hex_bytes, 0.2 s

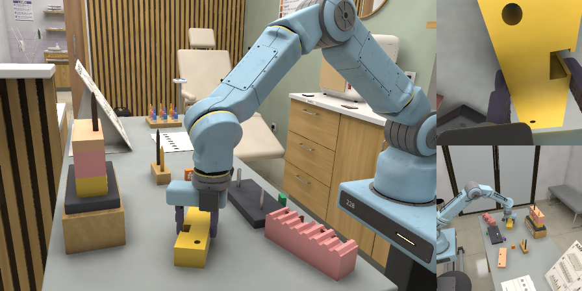R -3 335 558, 0 100 0, -100 0 10, 50. Camera 360, 1 30 96, 100 -3 0

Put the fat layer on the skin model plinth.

7F27FE7198038019836AF
